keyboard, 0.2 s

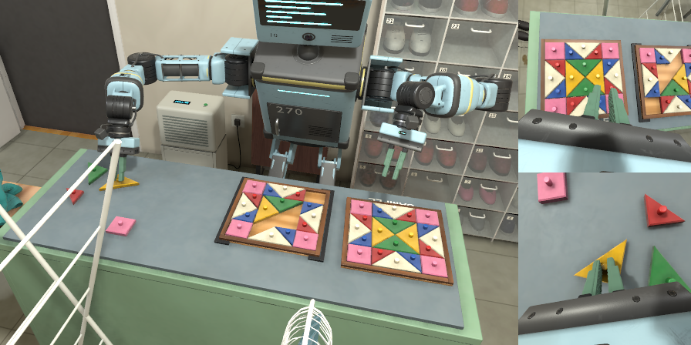R -417 817 1060, -6 87 -48, -99 0 12, 11. L 345 683 908, -26 83 -50, -89 -1 46, 15. Base. Camera 858, 1 60 80, 100 -1 0

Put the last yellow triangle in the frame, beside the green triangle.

R> r6 x3
